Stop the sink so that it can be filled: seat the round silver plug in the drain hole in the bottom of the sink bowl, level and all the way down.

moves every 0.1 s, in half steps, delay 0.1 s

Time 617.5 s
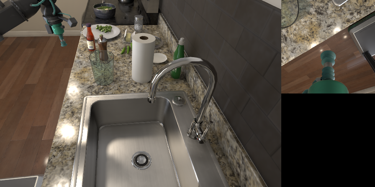C542 R425597424511599502477504403040e401558410

hold
R511502498501502496500
R527506496504504493500
R551512494508506488500
R573518491511508480500
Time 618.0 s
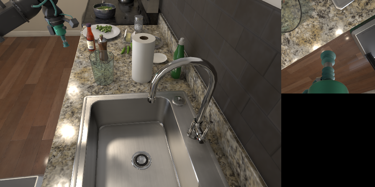C542 R429597424514599503475507403040e402558409

R589522488515510475500
R597522486517512474500
R601524488517512474500
R603524488518512472500
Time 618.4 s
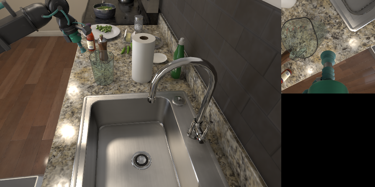C542 R448602421531594512470522407040e411564404

R601524488520512473500
R602524486521512475500
R602524486518512477500
R604524486518512477500
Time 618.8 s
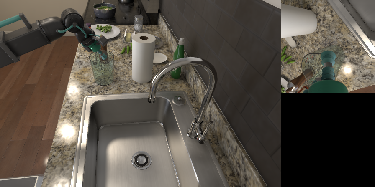C542 R470607419549584521468540414040e422572398

R601522488516512484500
R602522486511514498500
R604522486507514511500
R604522486501516522500
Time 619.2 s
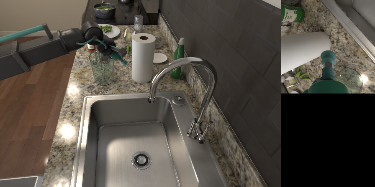C542 R491612416557578524463551422040e438579395

R604520486498516525500
R604520486497516527500
R600520485497514527500
R600522485495514528500
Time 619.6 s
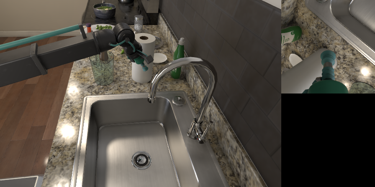C542 R513617413544588518446542427040e465578396

R601528483493516527500
R598534484492514529500
R596544484492514531500
R590552484490512530500
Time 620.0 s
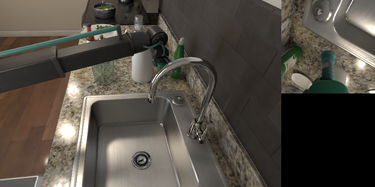C542 R534623410526596510432526432040e494580397

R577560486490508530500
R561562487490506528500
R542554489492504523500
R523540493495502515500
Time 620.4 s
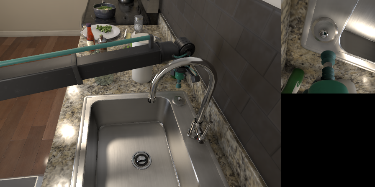C542 R549635407506600502424506435040e520588399

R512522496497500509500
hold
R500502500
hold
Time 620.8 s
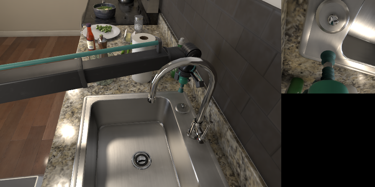C542 R552640406500600500424500435040e528593399

hold
R503500491
R508502475500496500500
R515502456500494500500
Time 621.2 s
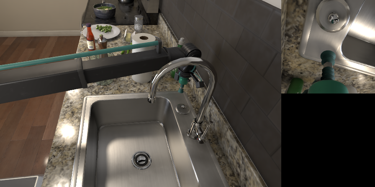C542 R552640404500600500424500435040e528593399

R519504443500492500500
R517502444500492500500
R512502458500494500500
R508500475
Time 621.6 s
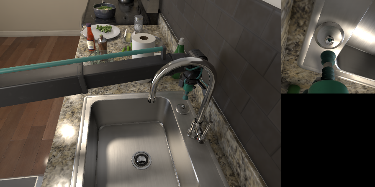C542 R555640394500600500428500431040e531594389

hold
R501500498
hold
hold
R499506502
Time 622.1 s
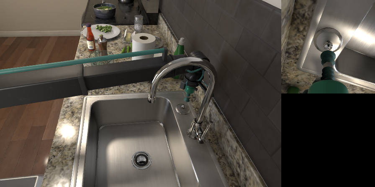C542 R556640392500600500428500430040e532594386

R496516505500500500460
R494530506
R494538506
R497538503
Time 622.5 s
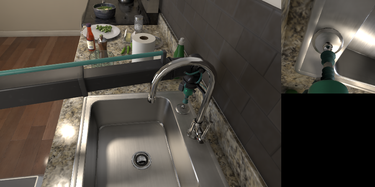C542 R555644393500600500428500430040e531597387

R499532502
R499524502
R501514504
R501508504
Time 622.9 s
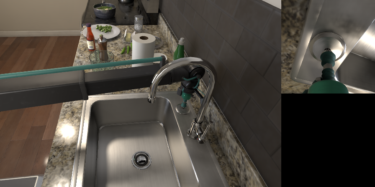C542 R555651393500600500428500430000e530603388

R501506503
hold
hold
R503502499
R503502497
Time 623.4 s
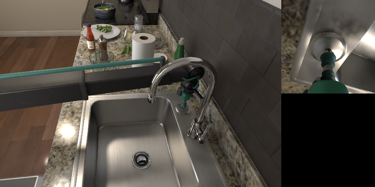C542 R555651394500600500428500430000e530604388

hold
R503504497
hold
hold
R499486497
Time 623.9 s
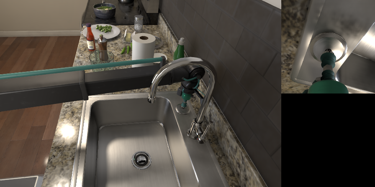C542 R555651393500600500428500430000e531604388

R491470497500498500500
R465458499500496500500
R439462499500492500500
R419478496500490500500
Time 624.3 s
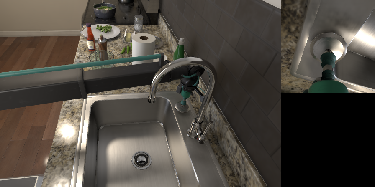C542 R552646393500600500429500429000e528599388

R406498490502490501500
R406524477502488501500
R422542461500486500500
R449558445500486500500
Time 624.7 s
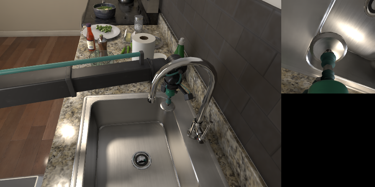C542 R534646391500600500435500424000e510599385

R474568434500488500500
R485576432500488500500
R486576434500490500500
R482578435500490500500
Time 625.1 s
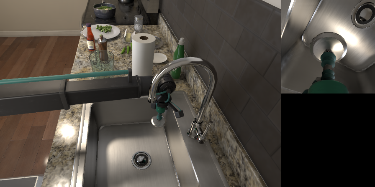C542 R526659378500600500442500418000e502611373

R481578439500492500500
R480572447500492500500
R479562455500494500500
R483546469500496500500
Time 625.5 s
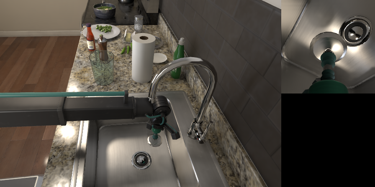C542 R522676365500600500448500415000e498625362

R488532479
R495514490500498500500
hold
hold
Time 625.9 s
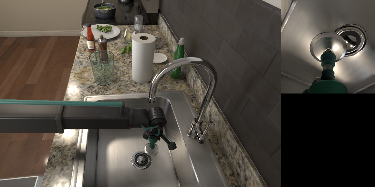C542 R520683360500600500450500414000e495632357

hold
R486506491
R468512481
R453520471
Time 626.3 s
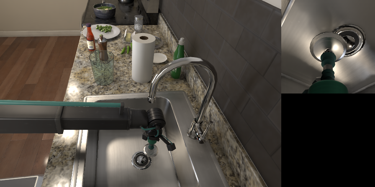C542 R518684359500600500450500413000e494632357

R449528470
R463538477
R485540489
R497534497
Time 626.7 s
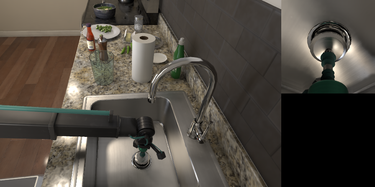C542 R509689354500600500450500413000e485637352

R500526500
R500520500
R500522500
R502530501
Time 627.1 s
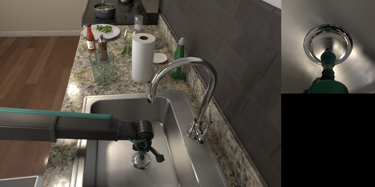C542 R509694354500600500450500413000e484642351

R502534501
R502534501
R502536501
hold
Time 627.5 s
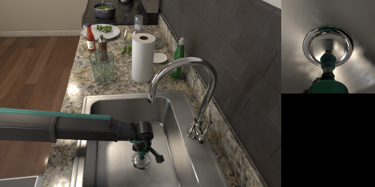C542 R509695354501600500450500413000e485643352

hold
R502534501499500502530
R502530501
R502524501
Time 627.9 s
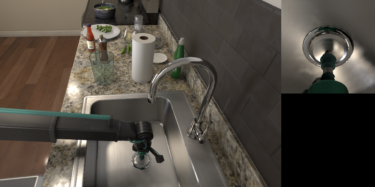C542 R509696354501600499450500413000e485643352

R502516501
R502506501
R500492500
R498470499501500498500
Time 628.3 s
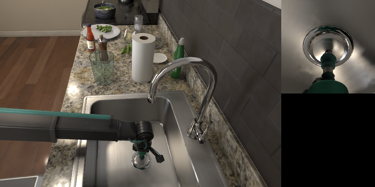C542 R509695354500600499450500413040e484643352

R494448498501500496500
R482430498502500488500
R469422498503500478500
R461426497504500470500
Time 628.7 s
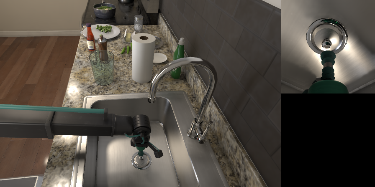C542 R507686354504600500450502413040e481634351

R461434495503500467500
R465438497503500465500
R469438498503500465500
R472436497503500465500
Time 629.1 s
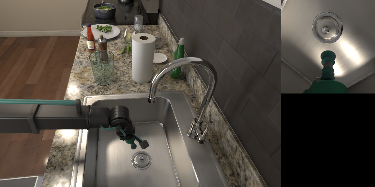C542 R499669353530595503453518414040e462622349

R473436497503500465500
R475442498502500469500
R479450499503500473500
R488462498503500480500
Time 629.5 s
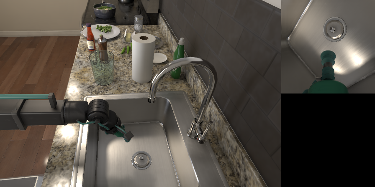C542 R493657352551586504458529414040e445615348

R492474499501500485500
R496488499
hold
hold
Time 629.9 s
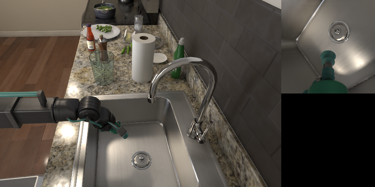C542 R492652352558581505461534414040e438612348

hold
hold
hold
hold
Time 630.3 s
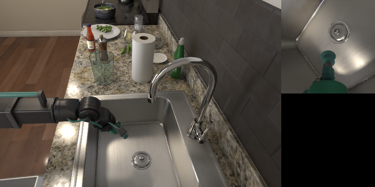C542 R492652352558581505461533414040e439612347

hold
hold
hold
hold
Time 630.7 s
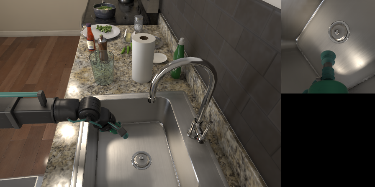C542 R492652352558581505461533414040e439612347

done
